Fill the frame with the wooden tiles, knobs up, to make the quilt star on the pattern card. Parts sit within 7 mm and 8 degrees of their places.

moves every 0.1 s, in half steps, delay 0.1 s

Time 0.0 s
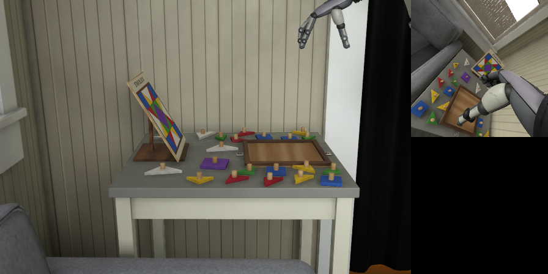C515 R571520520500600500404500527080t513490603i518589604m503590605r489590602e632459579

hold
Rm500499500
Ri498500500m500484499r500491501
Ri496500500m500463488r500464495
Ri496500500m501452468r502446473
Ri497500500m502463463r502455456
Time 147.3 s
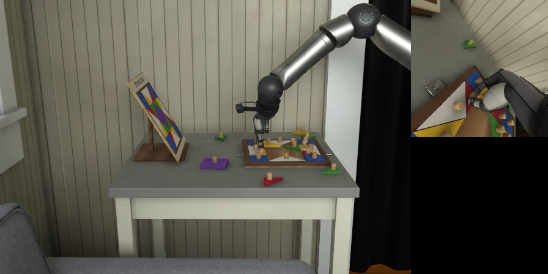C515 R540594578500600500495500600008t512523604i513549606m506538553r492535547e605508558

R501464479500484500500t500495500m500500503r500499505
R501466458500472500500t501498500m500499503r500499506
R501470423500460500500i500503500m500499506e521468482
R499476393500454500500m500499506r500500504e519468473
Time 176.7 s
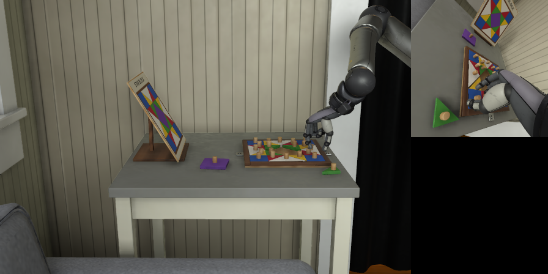C515 R576587537500600500424500565016t513520604i513560606m505537559r492534554e623509585

R542522450500538500500
R524524470500526500500m500500502
R511522487
hold
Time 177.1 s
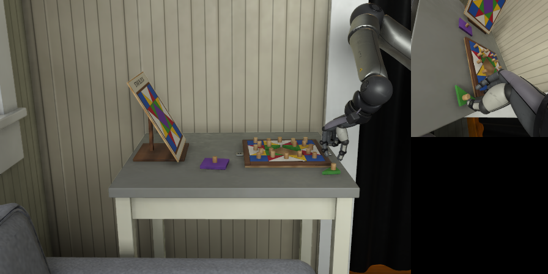C515 R582590528499600500438499578016t513520604i513560606m505537561r492534555e613508573

R501506498
hold
hold
hold
R498514499t500504500i500493499
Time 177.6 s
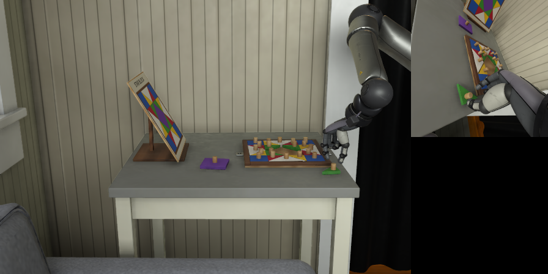C515 R583591528499600500439499579016t513520604i513560606m505537562r492534555e612509572

R496528499
R496530499t500504500
R499522497t500504500i500495500
hold
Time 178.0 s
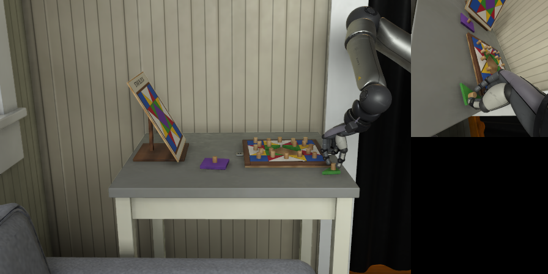C515 R582595528500600500439499579008t513524604i513553605m505537562r492534555e610510571

Rt499503500i500496500
Rt500504500i501495500
Rt500504500
Rt500502499i500498499
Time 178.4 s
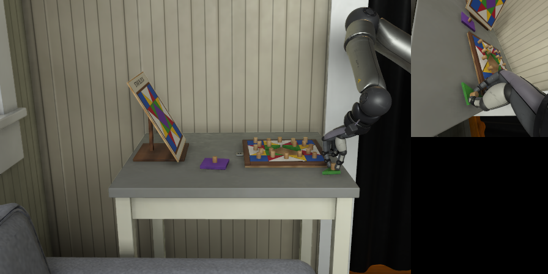C515 R582596528499600500439499579004t513527605i513550606m505537562r492534555e609511570

R500496500t501506498i501494497m500500499r500500499
R500484500t501508497i501492496m500500497r500500497
R499468502i501493498e516490514
R495456509500502500500i501493498m500500497
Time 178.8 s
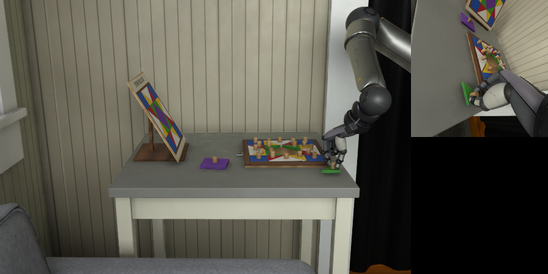C515 R582595528499600500439500579002t513528604i513548605m505537560r492534553e609510571

R487452523500504500500m500500497r500500498
R471456549500506500500i501492497r500500498
R456464573500508500500
R442474598500510500500m500500498r500500498e553512569
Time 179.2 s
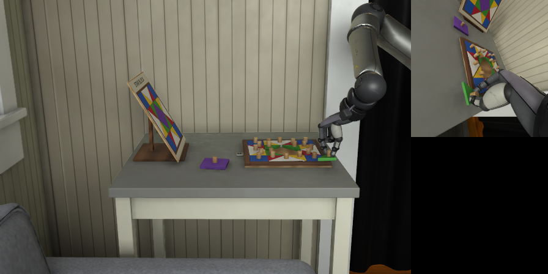C515 R578587535500600500441500581002t513528604i513548605m505537557r492534551e617508578

R435484612500510500500e550522567
R437494611500510500500e544526561
R444502599502510501500i501493498m500500498r500501498e530526545
R458512572502508501500e514522526
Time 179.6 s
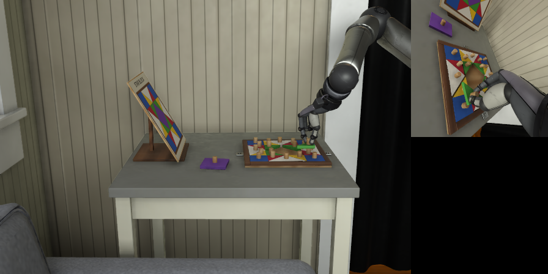C515 R569585551500600499445500584002t513528604i513548605m505537556r492534549e623510586

R473522545502508501500
R485528522m500500498r499501499
R495530509
R499522502
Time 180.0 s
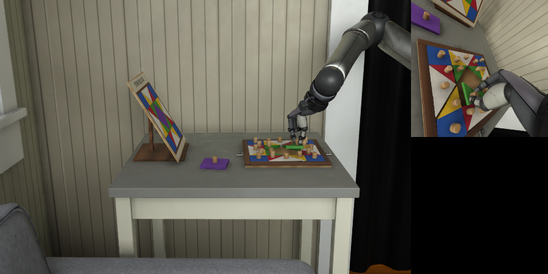C515 R565589559500600500449500586003t513528604i513549605m505537553r491535547e624514589

R501512498
hold
hold
hold
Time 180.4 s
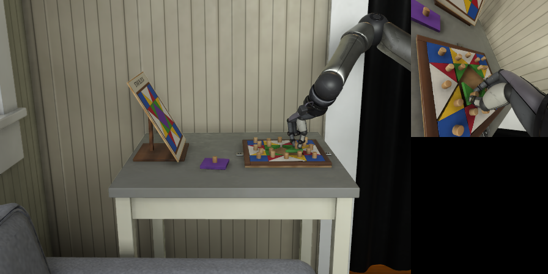C515 R565591559500600500449500586003t513528604i513549605m506537553r491536547e623515589

R499506497500498500500
R499514497
R502518494
R505518491
R505512491
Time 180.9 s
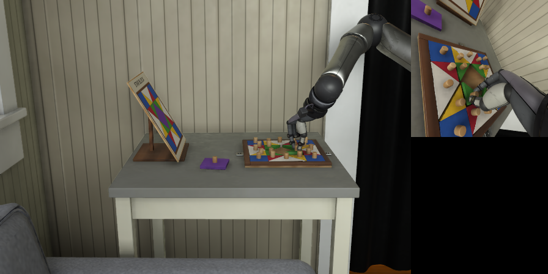C515 R564593559500600500448500585003t513528604i513549605m506537553r491536547e622515589

hold
hold
hold
R501498496t500505499i501494498
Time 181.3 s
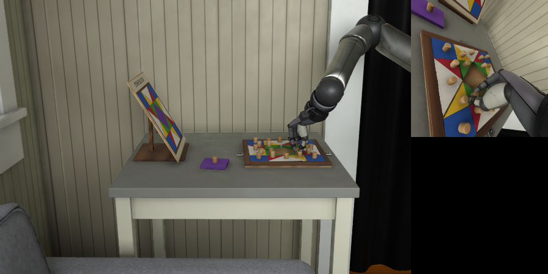C515 R565595558500600500448500585003t513528604i513549605m506537553r491536547e621516589

R501496496t500502500i500498500
Rt500499500i500501500
R501492498t500498500i500502500
R501482498t500497500i500503500
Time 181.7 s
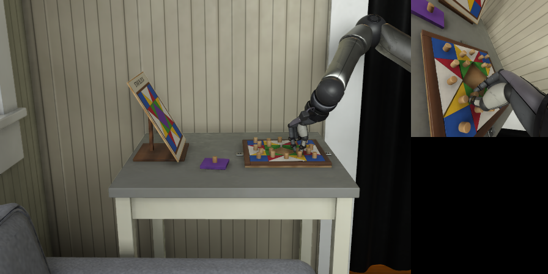C515 R565594558500600500448500585004t513527604i513550606m506537553r491536547e621515589

R498470499500498500500t500496500i499504500
R482464496500490500500t500495500i499508500m500500503r500499504
R463466491500482500500m500499504e503496499
R431470485500474500500t500497500m500499507r501499505e483502487
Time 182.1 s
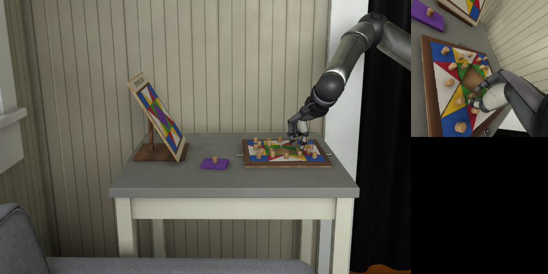C515 R564591558500600500447500585010t513523604i513554605m505537553r491535548e623514589

R405476480500468500500m500500504r501499505e468506477
R383484476500466500500m500500503e451512465
R374492472500466500500m500501503e443518458
R368496470499466502500m500500502r500500501e436526453
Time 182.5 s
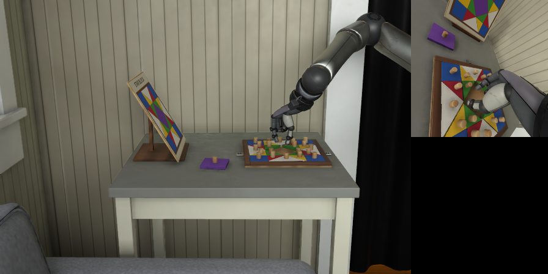C515 R551587555500600500434500575015t512520604i512559605m506537559r492534554e619515586

R366498470499466502500m500500502e436532449
R364498471501466503500m500500502e435540444
R366500472501466503500
R376502473499466502500
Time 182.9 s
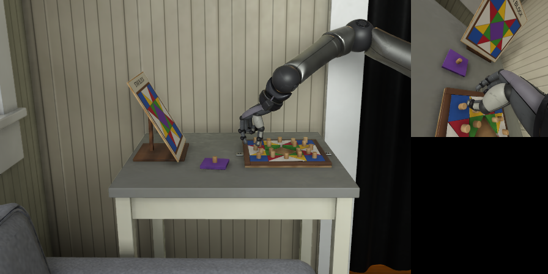C515 R529586551501600500421501561015t512520604i512559605m506536561r492534555e608519577

R390506474499466502500
R417514482499468502500
R443520487501472503500
R469522493
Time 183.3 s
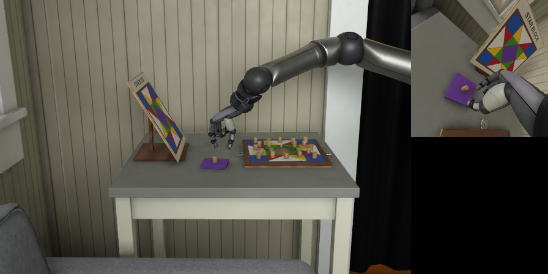C515 R510587547501600500411501545015t512520604i512559605m506537562r492534555e599527568

R485520494
R495514496499496502500
hold
hold
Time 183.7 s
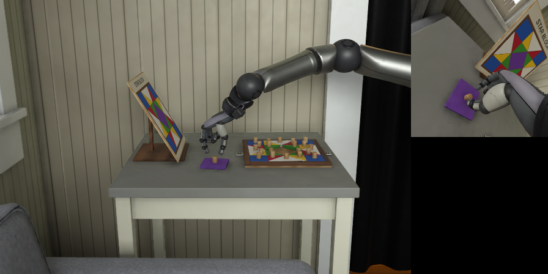C515 R506591546500600500407500538015t512520604i512559605m506537562r492534555e597531566

hold
R503498499
hold
R503504499t500504500i500494500
R504520500
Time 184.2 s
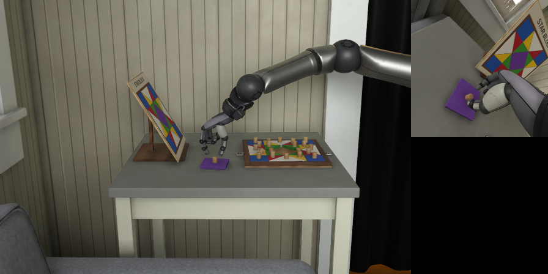C515 R506591547500600500407500537015t512520604i512559605m506537562r492534555e597531566

R504528501t500504500
R504524501t500504500i501494500
R502512501i501494500
R503504499t500503500i501494500
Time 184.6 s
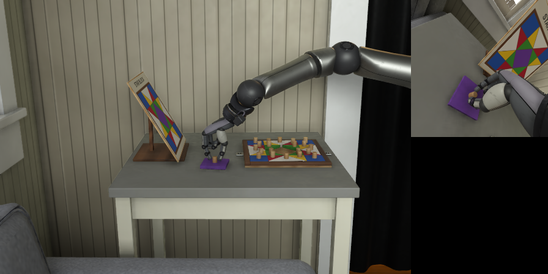C515 R506595547500600500407500537007t513525604i513552606m506537563r492534555e597533566

Rt500504500i501494500
Rt500501500i500497499
Rt501505498i501493497m500500498r500500499
Rt501508497i501491496m500500497r500500497
R501490498
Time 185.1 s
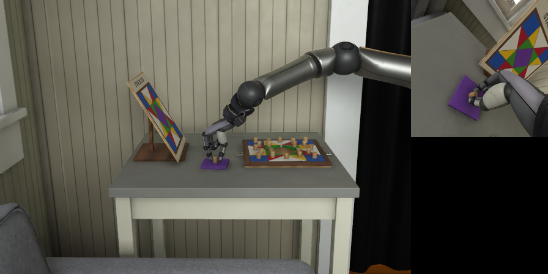C515 R507596547500600500407500537004t513526604i513548605m506537562r492534555e597533566

R501474498t501509498m500500497e504496506
R506460500500504500500m500500497r500500498
R517452506500512500500r500500498
R538452514500522500500m500500497r500500498
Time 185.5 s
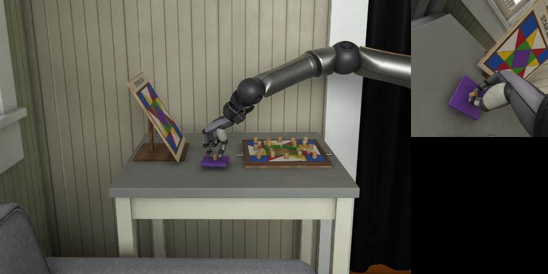C515 R507593547500600500407500538003t513526604i513547605m506537558r492534552e597532567

R564458524500528500500
R587466535500532500500m500500497r500500498
R607476544500534500500e559450565
R618486550501536498500e567456567
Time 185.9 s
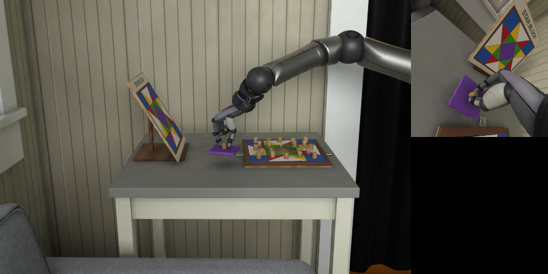C515 R515586550499600500413500550003t513527604i513548605m506537556r492534550e602524572

R624492552501536498500m500501498r500501499e571464567
R626496551501536498500e573470563
R626498551500536500500e576476560
R621500549500536500500r499501499e572484554
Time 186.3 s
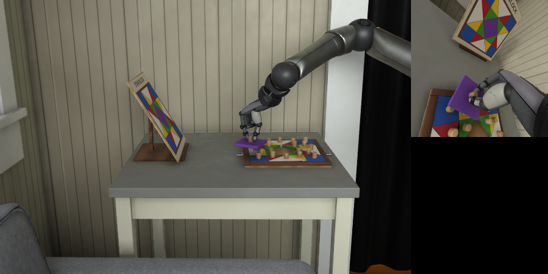C515 R537585560499600500427500568004t513527604i513548605m506538553r492535548e617517585

R610504543501536498500e562490544
R587510535501534498500
R560518522501530498500
R534526513501522498500
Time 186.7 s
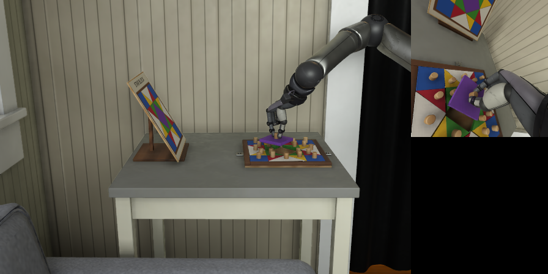C515 R554586567499600500442500581004t513527604i513548605m506538553r491536547e625516591

R516530504
R506528500501506498500
R503518499
hold
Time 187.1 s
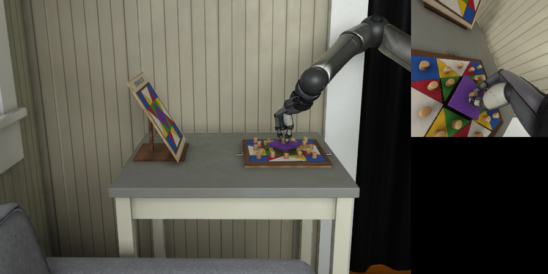C515 R557590568500600500448500585004t513527604i513548605m506538553r491536547e624516591

hold
hold
R498500499
R498504499500502500500
R498510499
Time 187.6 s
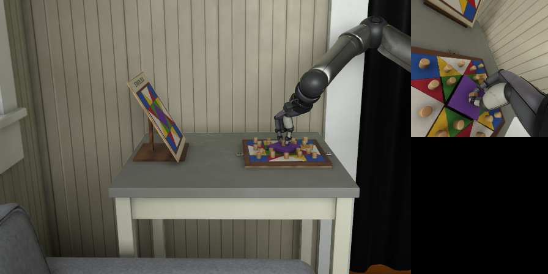C515 R557591568500600500448500586004t513527604i513548605m506538553r491536547e624517591

R498514499
R500516500
R501514498
R501510498
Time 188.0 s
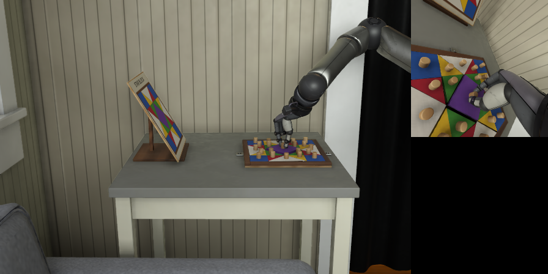C515 R556594568500600500449500586004t513527604i513548605m506538553r491536547e623518591

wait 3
R501498498t500505499i500496499
Rt500499500i500499500
R501496498t500498500i500501500
R501494498t500497500i500503500
R501482498t500497500i499504500
